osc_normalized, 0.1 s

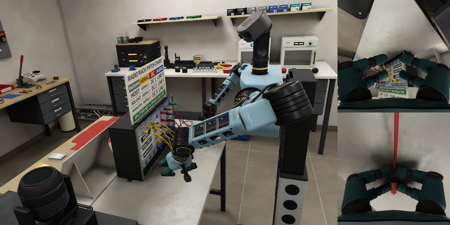R 345 -328 792, 1 3 -100, 92 -38 0, 0, tips 19 -8 109, 19 9 109, -19 12 108, -19 -12 108. L 315 364 1045, 34 -43 -84, 79 61 1, 21, tips 19 18 109, 19 -19 109, -19 -19 109, -19 19 109. Base. Camera 15 1094 1607, 36 -85 -38, -93 -36 -8

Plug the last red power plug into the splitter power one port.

[0.001, -0.001, 0.036, 0.000, 0.000, 0.000, 1.00, 0.000, 0.000, 0.000, 0.000, 0.000, 0.000, 0.000, 0.000, 0.000, 0.000, 0.000, 0.000, 0.000, 0.000, 0.000, 0.000, 0.000, 0.000, 0.63, 0.000, 0.000, 0.000, 0.000, 0.000, 0.000, 0.000, 0.000, 0.000, 0.000, 0.000, 0.000, 0.000, 0.000, 0.000]
